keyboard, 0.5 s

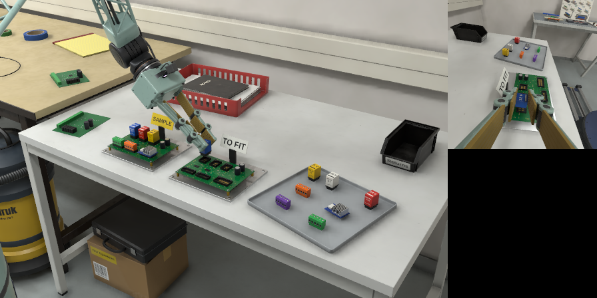R -73 665 1275, 62 63 -46, -60 0 -80, 26. Camera 753, -1 48 88, 100 3 0

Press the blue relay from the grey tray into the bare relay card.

> a2 f15 s2 x26
